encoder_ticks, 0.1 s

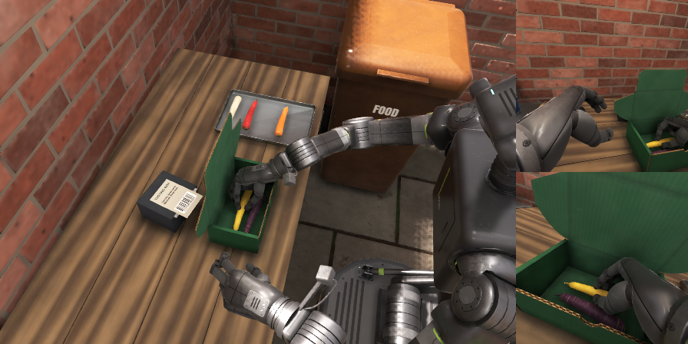R joints 55 21 -50 105 24 -72 65, 572 4 29, 15 42 -89, 99 0 17, 9, tips 15 32 124, 24 53 126, 6 59 126, -10 43 56, -22 42 51. L joints 32 31 14 127 56 -76 38, 513 243 198, 42 -64 -64, -89 -17 -42, 40, tips 15 -19 124, 24 -74 126, 6 -75 125, -10 -40 66, -21 -39 59. Torso joints 189. Base. Camera 416 543 935, 13 -58 -80, -97 -25 3
2679,2285,1484,3246,2320,1227,2782,9,15,32,124,24,53,126,6,59,126,-10,43,56,-22,42,51,2414,2399,2205,3497,2682,1185,2478,40,15,-19,124,24,-74,126,6,-75,125,-10,-40,66,-21,-39,59,189,0,0,2048

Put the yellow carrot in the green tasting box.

2680,2285,1484,3248,2321,1225,2782,0,15,34,124,24,52,126,6,58,126,-11,43,56,-22,42,51,2414,2399,2205,3497,2682,1185,2478,40,15,-20,124,24,-74,126,6,-75,125,-10,-40,67,-21,-39,59,189,0,0,2048
